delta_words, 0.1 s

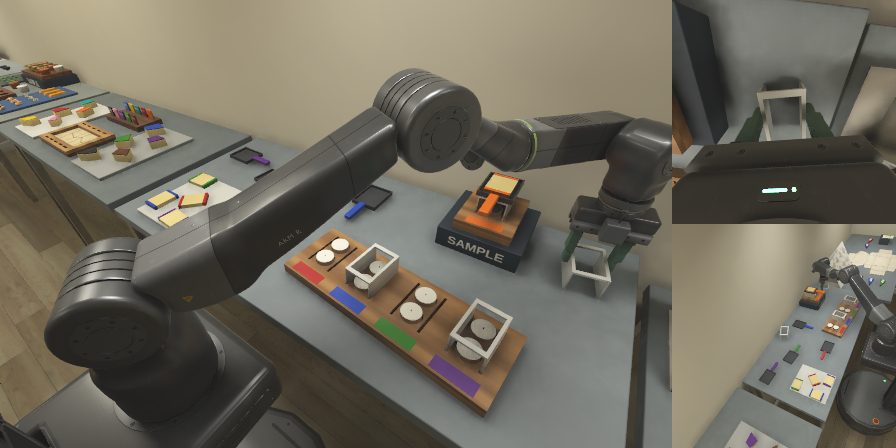R 451 468 447, 0 100 0, 89 0 -45, 58. Base. Camera 512, -3 62 78, 100 5 0

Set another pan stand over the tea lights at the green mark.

R right 0 tipaway 0 close 6 B500500500
